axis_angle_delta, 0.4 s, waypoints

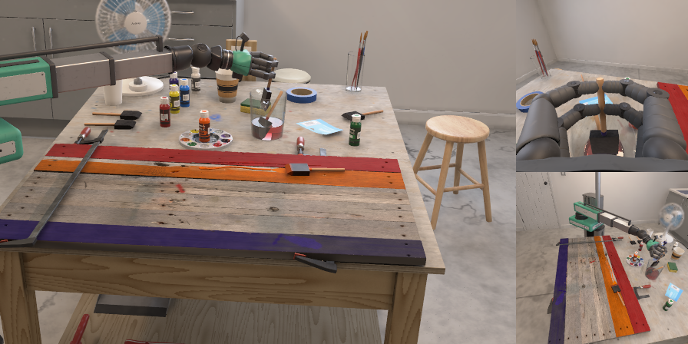R 303 989 227, 48 86 -19, 87 -49 0, 3, tips 18 -11 127, 18 8 127, -18 9 127, -18 -10 127. Camera 1855 -496 874, -67 61 -42, 67 75 3

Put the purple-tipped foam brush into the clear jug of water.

position: 0.0 0.0 -4.3; rotation: 0.88 -0.47 -0.01 1.0; gripper: 0.0; thumb: 0.0 0.9 -0.5; index: 0.0 -1.7 -1.3; middle: 0.0 -1.4 -0.8; ring: 0.0 1.6 -1.1
